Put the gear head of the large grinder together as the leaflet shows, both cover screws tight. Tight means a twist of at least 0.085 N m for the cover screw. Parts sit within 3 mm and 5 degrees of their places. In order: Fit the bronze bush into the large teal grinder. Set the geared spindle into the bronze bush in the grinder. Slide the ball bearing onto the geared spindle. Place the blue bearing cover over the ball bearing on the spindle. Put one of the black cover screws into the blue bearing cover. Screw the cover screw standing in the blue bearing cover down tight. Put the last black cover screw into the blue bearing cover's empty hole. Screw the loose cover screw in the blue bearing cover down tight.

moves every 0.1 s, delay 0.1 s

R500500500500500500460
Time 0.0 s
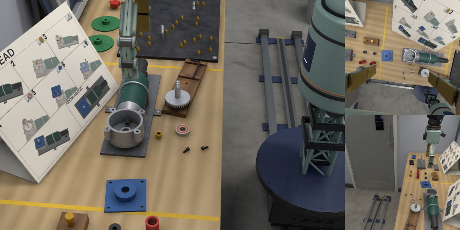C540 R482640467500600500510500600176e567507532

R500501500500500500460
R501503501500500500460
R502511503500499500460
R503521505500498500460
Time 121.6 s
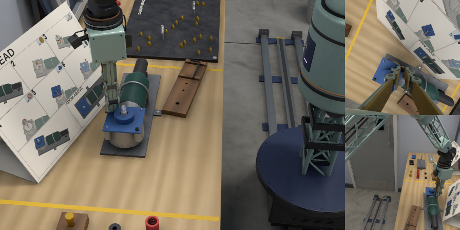C540 R462694491500600500469500595015e538530533

R500500500500460500500
R500500500500460500500
R500500500500460500500
R500500500500460500500
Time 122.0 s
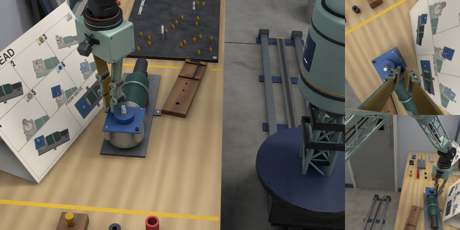C540 R462694491500600500420500561015e538530533

R500500500500460500500
R500500500500460500500
R500500500500460500500
R500500500500460500500
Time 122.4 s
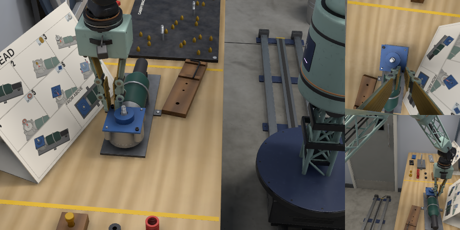C540 R462694491500600500400500505015e538530533

R500500500500460500500
R500500500500460500500
R500500500500460500500
R500500500500460500500
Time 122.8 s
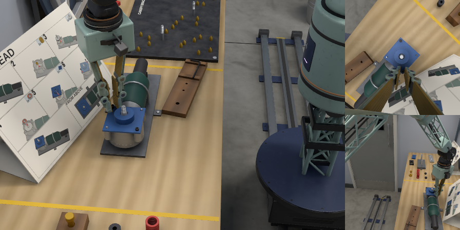C540 R462694491500600500415500447015e538530533

R500500500500460500500
R500500500500460500500
R500500500500460500500
R500500500500460500500
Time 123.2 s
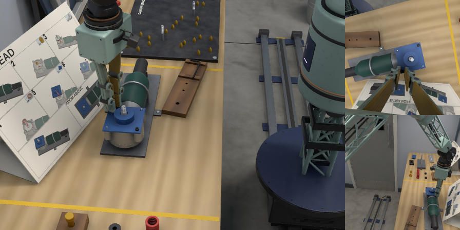C540 R462694491500600500460500408015e538530533

R500500500500460500500
R500500500500460500500
R500500500500465500485
R500500500500493500500
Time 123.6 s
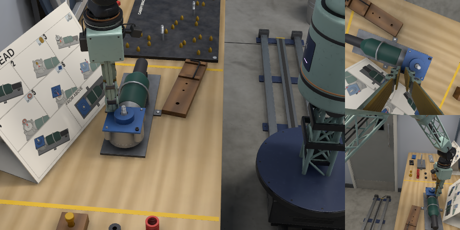C540 R462694491500600500519500402015e538530533

R500500500499524500500
R500500500499539500500
R500500500500540500500
R500500500500540500500
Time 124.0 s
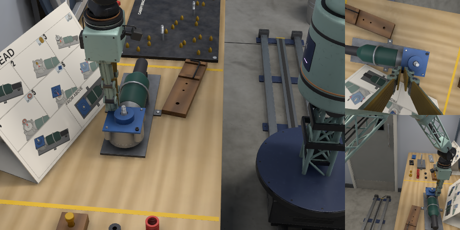C540 R462694491500600500486500401008e538530534

R500500500500541500500
R500500500500541500500
R500500500500540500500
R500500501500540500500
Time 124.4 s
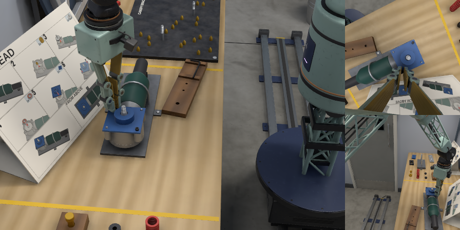C540 R462694491500600500432500427008e538530533

R500500501500540500500
R500500501500540500500
R500500501500540500500
R500500501500540500500
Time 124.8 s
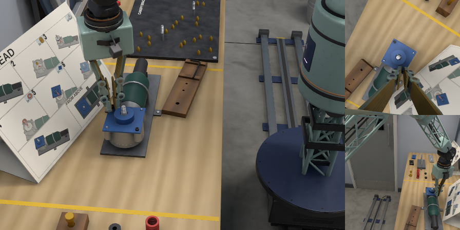C540 R461694491500600500402500479008e538530533

R500500501500540500500
R500500501500540500500
R500500501500540500500
R500500501500540500500
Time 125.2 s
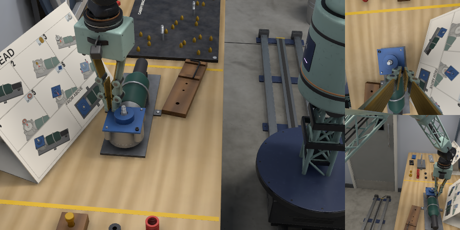C540 R461694491500600500408500538008e538530533

R501500501500540500500
R501500501500540500500
R501500501500540500500
R501500501500541499500
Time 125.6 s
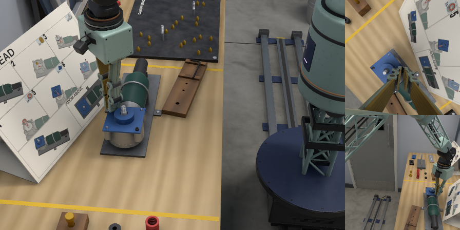C540 R461694491499600500446500584008e538530533

R501500501500541499500
R501500501500540500500
R501500500500540500500
R501500500500540499500
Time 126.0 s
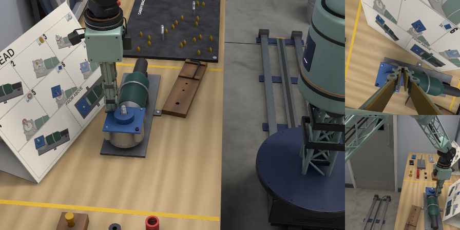C540 R461694491499600500504500600008e538530533

R501500500500540499500
R501500500500540500500
R501500500500540500500
R501500500499540500500
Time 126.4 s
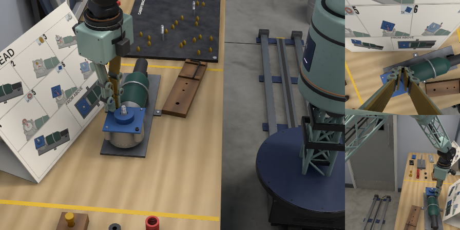C540 R461694491500600500566500575008e538530533

R500500500499540500500
R500500500500540500500
R500500500500541499500
R500500500500540500500
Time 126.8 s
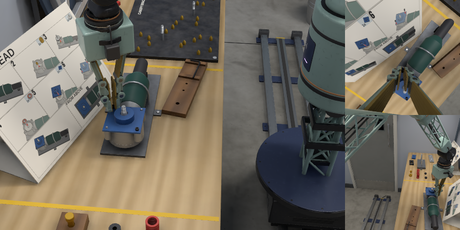C540 R461694491500600500595500532008e538530533

R500500500499540500500
R500500500500540500500
R500500500500540500500
R500500500500541500500
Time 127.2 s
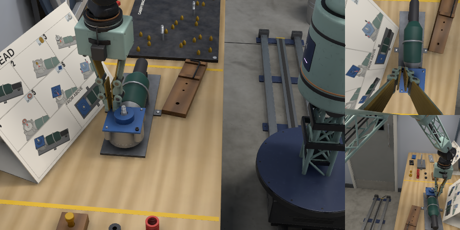C540 R461694491500600500596500472008e538530533

R500500500499540500500
R500500500500538500500
R500500500500523500500
R500500500500508500500
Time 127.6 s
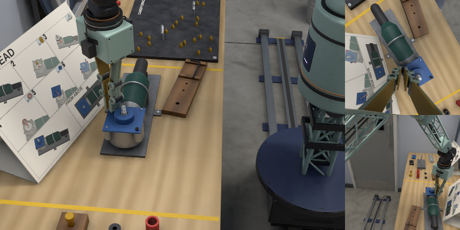C540 R462694491500600500566500425008e538530533

hold
hold
R500500500500498500510
R500500500500494500507
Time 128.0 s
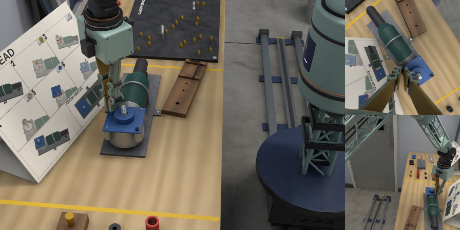C540 R462694491500600500564500423008e538530533

R500500500500481500500
R500500500500467500500
R500499500500461500500
R500499500500460500500
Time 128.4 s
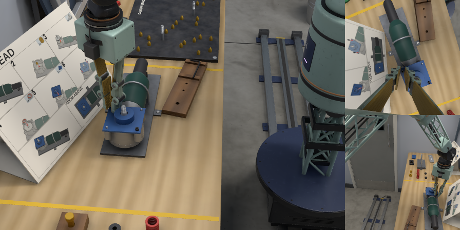C540 R462694491500600500586500450015e538530533

R500500500500460500500
R500501500500460500500
R500500500500460500500
R500500500500460500500
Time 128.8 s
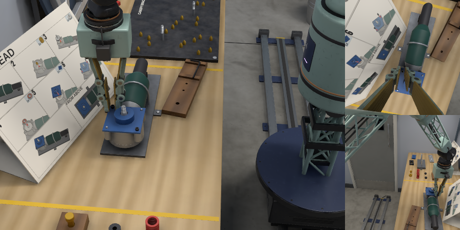C540 R462694491500600500600500507015e538530533

R500500500500459500500
R500500500500460500500
R500500500500460500500
R500500500500460500500
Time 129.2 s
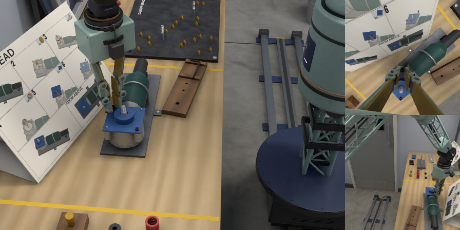C540 R462694491500600500578500563015e538530534

R500500500500460500500
R500500500500460500500
R500500500500460500500
R500500500500460500500
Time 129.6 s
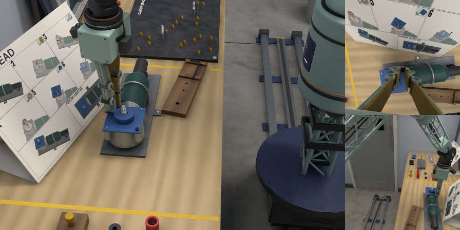C540 R462694491500600500528500596015e538530534

R500500500500460500500
R500500500500460500500
R500500500500460500500
R500500500500460500500
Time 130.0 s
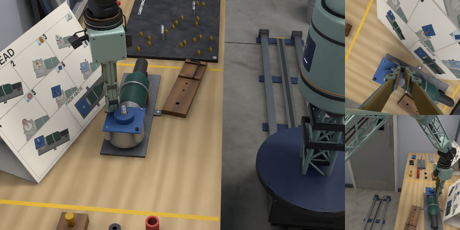C540 R462694491500600500468500595015e538530534

R500500500500461500500
R500500500500460500500
R500500500500460501500
R500500500500460501500
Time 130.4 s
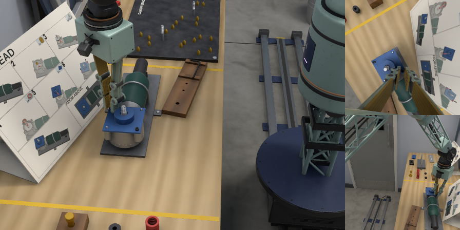C540 R462694491500600500420500560015e538530534

R500500500500460500500
R500500500500460500500
R500500500500460500500
R500500500500460500500
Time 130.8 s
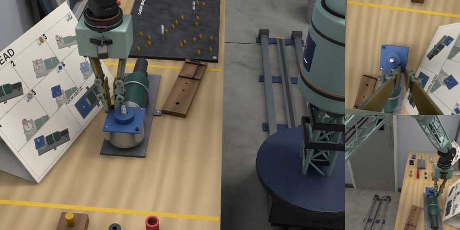C540 R462694491500600500400500504015e538530534

R500500500500460500500
R500500500500460500500
R500500500500461500500
R500500500500460500500
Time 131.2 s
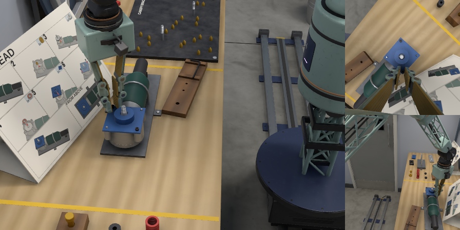C540 R462694491500600500415500447015e538530534

R500500500500460500500
R500500500500460501500
R500500500500460501500
R500500500500460500500
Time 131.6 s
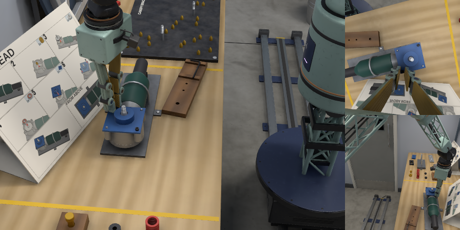C540 R462694491500600500460500408015e538530534

R500500500500460500500
R500501500500460500500
R500500500500466500485
R499500500500494500500
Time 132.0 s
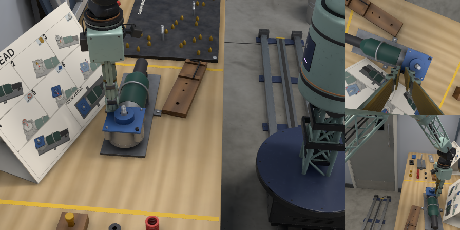C540 R462694491500600500518500402015e538530533

R500500500500524500500
R500500500500538500500
R500500500500541500500
R500500500500541500500
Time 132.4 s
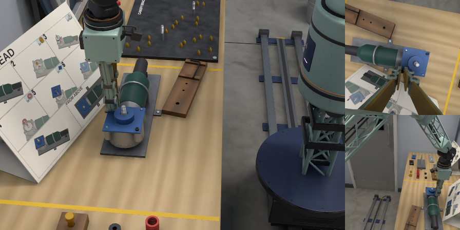C540 R462694491500600500486500401008e538530533

R500500500500540500500
R500500500500540500500
R500500500500540500500
R500500500500541500500
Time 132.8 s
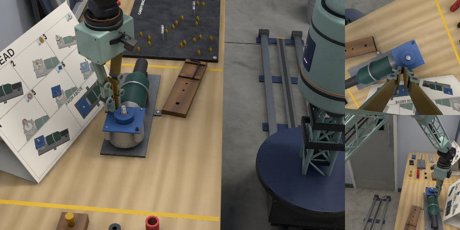C540 R462694491500600500432500427008e538530533

R500500501500540500500
R500500501500540500500
R500500501500540500500
R500500500500540500500
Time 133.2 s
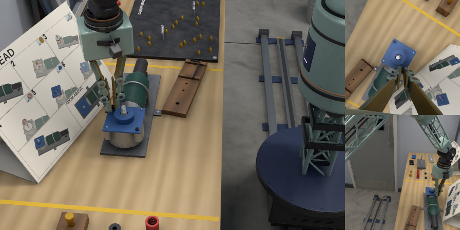C540 R461694491500600500401500486008e538530533

R500500500500540500500
R500500501500541500500
R500500501500541500500
R500500501500540500500
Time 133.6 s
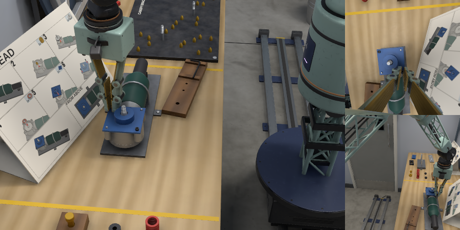C540 R461694491500600500408500539008e538530533

R501499500500540500500
R501499500500540500500
R501499501500540500500
R500499501500540500500
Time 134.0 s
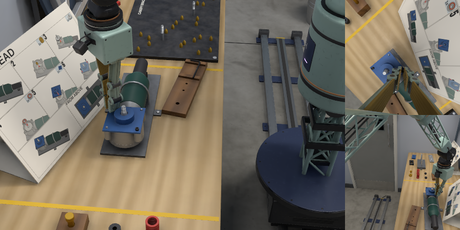C540 R461694491500600500446500584008e538530533

R500499501500541500500
R501499500500541500500
R501499500500540500500
R501499500500540500500
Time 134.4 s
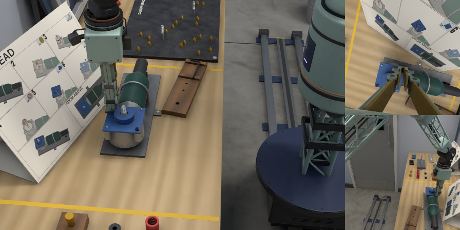C540 R461694491499600500505500600008e538530533

R500499500499540499500
R500499500499540500500
R500499500500540500500
R501499500500540500500
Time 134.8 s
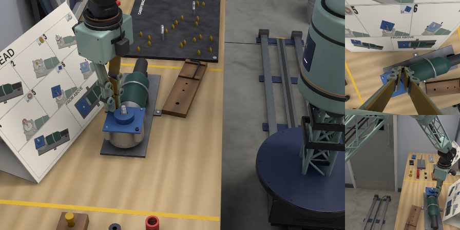C540 R461694491500600500561500580008e538530534

R500499500500540500500
R500499500500540500500
R500499500500540500500
R500499500499540500500
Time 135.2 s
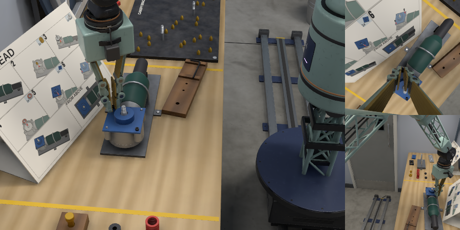C540 R461694491500600501595500531008e538530533

R500499500499540500500
R500499500500540500500
R500499500500540500500
R500499500500540500500
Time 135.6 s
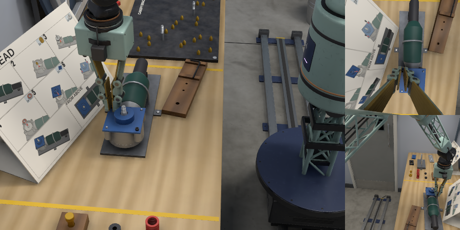C540 R461694491500600500596500472008e538530533

R500499500500541500500
R500499500500538500500
R500499500499523500500
R500499500500508500500
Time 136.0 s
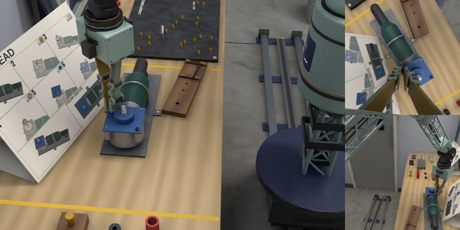C540 R462694491500600500566500425008e538530533

hold
hold
hold
hold
hold
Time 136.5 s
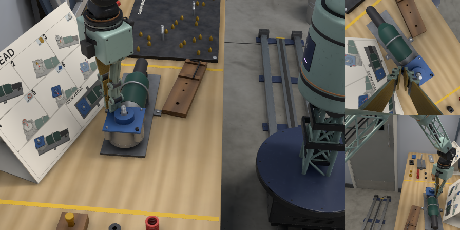C540 R462694491500600500564500423008e538530533

R500498500
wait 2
R500498500500498500510
R500498500500494500507
R500498500500481500500
R500499500500468500500
